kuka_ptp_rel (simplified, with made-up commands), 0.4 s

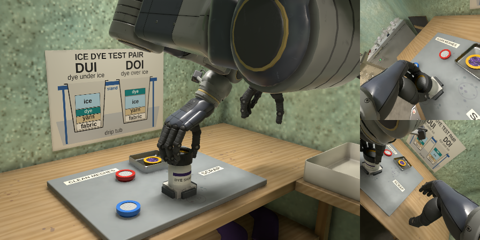R joints 72 59 -73 119 55 -83 20, 447 -242 177, 0 1 -100, 97 26 0, 80, tips 15 -1 124, 21 94 125, 4 94 125, -13 95 122, -27 95 107. L joints -9 92 -110 66 82 -105 151, 485 7 112, 1 0 -100, -22 -97 0, 52, tips 15 -14 124, 21 -81 126, 4 -80 125, -12 -74 122, -28 -76 109. Torso joints 616. Base. Camera -96 501 398, 74 -62 -26, -64 -77 2

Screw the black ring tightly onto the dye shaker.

R: PTP_REL {A1 0.01, A2 -0.03, A3 -0.03, A4 -0.07, A5 -0.01, A6 0.05, A7 -0.06}
L: PTP_REL {A1 10.89, A2 6.36, A3 -4.98, A4 23.85, A5 -16.05, A6 20.93, A7 -25.55}
L: GRIP(36.3)
